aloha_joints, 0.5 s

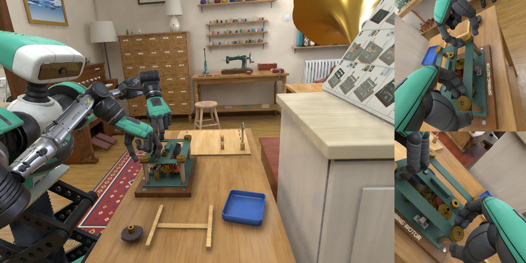R joints 103 52 -65 134 68 -93 65, 466 -93 117, 0 0 -100, 98 20 0, 34, tips 13 22 124, 24 72 125, 6 71 125, -10 41 61, -22 40 55. L joints 111 58 -75 121 101 -67 1, 468 77 119, -1 0 -100, -43 90 1, 33, tips 17 -22 124, 24 -70 125, 6 -70 125, -10 -40 61, -22 -39 55. Torso joints 113. Base. Camera 690 -789 435, -8 94 -33, 100 7 -6
[1.944, 1.005, -1.314, 2.110, 1.763, -1.175, 0.013, 0.35, 0.017, -0.022, 0.124, 0.024, -0.070, 0.125, 0.006, -0.070, 0.125, -0.010, -0.040, 0.061, -0.022, -0.039, 0.055, 1.805, 0.904, -1.136, 2.332, 1.182, -1.626, 1.137, 0.35, 0.013, 0.022, 0.124, 0.024, 0.072, 0.125, 0.006, 0.071, 0.125, -0.010, 0.041, 0.061, -0.022, 0.040, 0.055, 0.113, 0.000, 0.000, 0.000]

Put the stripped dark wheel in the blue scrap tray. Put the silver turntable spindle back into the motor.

[2.014, 0.987, -1.318, 2.079, 1.794, -1.214, 0.051, 0.34, 0.015, -0.022, 0.124, 0.024, -0.071, 0.125, 0.006, -0.070, 0.125, -0.010, -0.040, 0.065, -0.021, -0.039, 0.059, 1.843, 0.892, -1.101, 2.304, 1.239, -1.658, 1.118, 0.35, 0.014, 0.022, 0.125, 0.024, 0.071, 0.125, 0.006, 0.072, 0.125, -0.010, 0.039, 0.065, -0.021, 0.039, 0.059, 0.115, 0.000, 0.000, 0.001]
